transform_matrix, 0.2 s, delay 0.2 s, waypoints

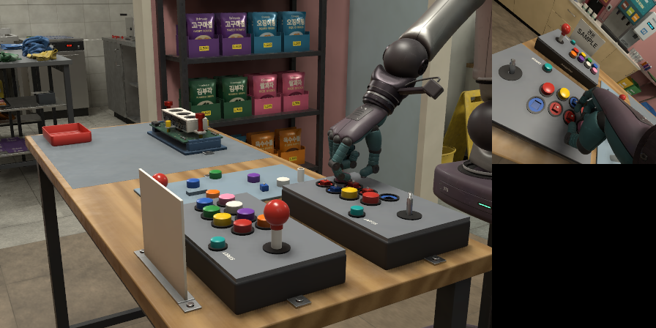R 496 109 55, 1 0 -100, 100 9 1, 11, tips 18 29 107, 17 66 109, 7 43 73, -10 40 65, -21 39 59. Camera 1038 923 363, -36 -89 -28, -92 38 -1
matrix: -0.086 0.996 0.007 0.496 0.996 0.086 0.001 0.109 0.000 0.007 -1.000 0.055; gripper: 0.011; thumb: 0.018 0.029 0.107; index: 0.017 0.066 0.109; middle: 0.007 0.043 0.073; ring: -0.010 0.040 0.065; little: -0.021 0.039 0.059

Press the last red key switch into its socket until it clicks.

matrix: -0.087 0.996 0.005 0.483 0.996 0.087 0.000 0.109 0.000 0.005 -1.000 0.043; thumb: 0.017 0.029 0.107; index: 0.017 0.065 0.108; middle: 0.007 0.043 0.074; ring: -0.010 0.040 0.066
